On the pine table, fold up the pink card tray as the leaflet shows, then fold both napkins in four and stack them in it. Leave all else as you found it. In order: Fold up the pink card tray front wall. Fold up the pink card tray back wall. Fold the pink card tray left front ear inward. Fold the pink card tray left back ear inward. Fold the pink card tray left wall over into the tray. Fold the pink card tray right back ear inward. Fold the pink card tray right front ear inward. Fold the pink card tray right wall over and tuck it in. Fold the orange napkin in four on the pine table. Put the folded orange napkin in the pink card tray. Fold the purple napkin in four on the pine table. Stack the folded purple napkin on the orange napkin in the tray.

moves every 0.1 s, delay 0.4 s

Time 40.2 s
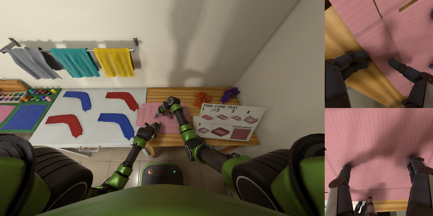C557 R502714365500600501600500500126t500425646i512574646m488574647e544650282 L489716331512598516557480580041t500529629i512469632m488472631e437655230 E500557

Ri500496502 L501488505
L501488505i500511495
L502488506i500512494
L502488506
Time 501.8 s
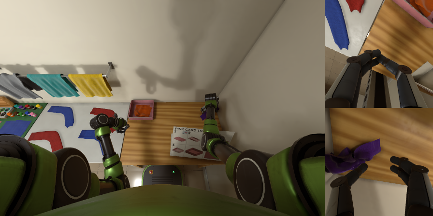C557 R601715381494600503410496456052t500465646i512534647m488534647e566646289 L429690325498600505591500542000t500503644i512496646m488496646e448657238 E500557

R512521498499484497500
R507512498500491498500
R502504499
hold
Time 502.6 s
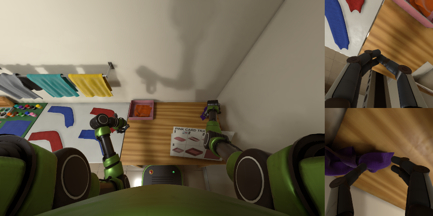C557 R609728380500600500429500430055t500463645i512535647m488535647e570645290 L429690325498600505591500542000t500503644i512496646m488496646e447657238 E500557

L499500499
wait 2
R500504500500499500500
R499509501
R499514503500498500500
R499516503500498500500
R499516503500497500500
R499516502
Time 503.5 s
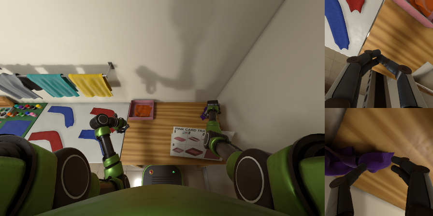C557 R609729381500600500429500429055t500463645i512535647m488535647e570645291 L429690325498600505591500542000t500503644i512496646m488496646e448657238 E500557

R499515502500497500500
R499516502
R499513501
R499510500
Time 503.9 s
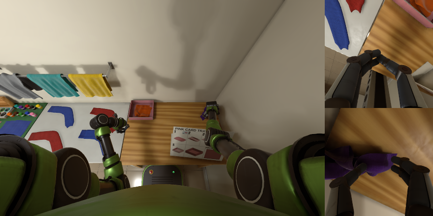C557 R608734382500600500431500428055t500463645i512535647m488535647e571642295 L429690325498600505591500542000t500503644i512496646m488496646e447657238 E500557

R499508499
R500507499
R500507499
R500506499
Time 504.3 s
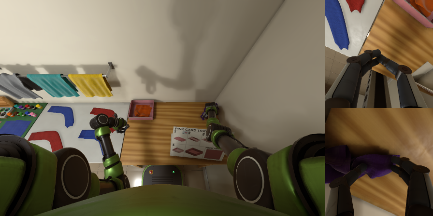C557 R608739383500600500432500426055t500463645i512535647m488535647e573638299 L429690325498600505591500542000t500503644i512496646m488496646e447657238 E500557

R499505498
hold
Rt500498501 L500500500
Rt500497501
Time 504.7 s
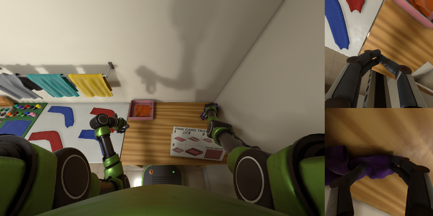C557 R609741383500600500432500426054t500464645i512535647m488535647e574636302 L429690325498600505591500542000t500503644i512496646m488496646e448657238 E500557

hold
hold
Rt500496501
Rt500501501i500498500m500498500
Rt500505500i500495500m500496500
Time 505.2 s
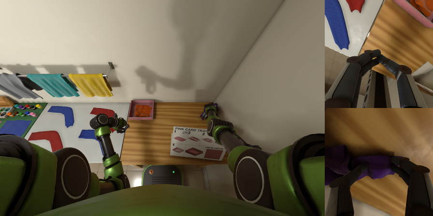C557 R609741384501600501432501426054t500465645i512535647m488536647e574635304 L429691325498600505591500542000t500503644i512496646m488496646e448657239 E500557

Rt500509499i500493499m500493499
Rt500509499i500493499m500493499
Rt500512498i500492499m500491499
Rt500508499m500494499
Rt500507499i500495499m500494499
R499502495t500503501i500497500m500497500
Rm500497500
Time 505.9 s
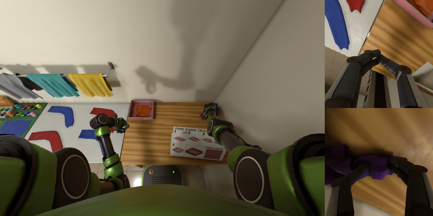C557 R609741384501600501432501426041t500471644i512529646m488530646e574635304 L429691325498600505591500542000t500503644i512496646m488496646e448657239 E500557

hold
Rt500505500i500496500m500496500
Rt500507499i500494499m500495499
Rt500512497i500490498m500490498
Rt500514496i500489497m500489497
